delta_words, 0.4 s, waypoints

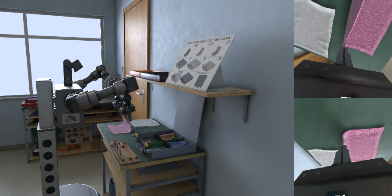R -139 483 1719, 13 95 28, -91 23 -35, 2. L -228 485 1930, 25 97 -2, -89 22 -39, 3. Base. Camera 1381, 0 17 99, 100 -1 0

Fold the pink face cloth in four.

R left 31 down 19 near 13 tipaway 1 tipright 2 open 2 L left 29 down 19 near 13 tipaway 1 tipright 2 open 3
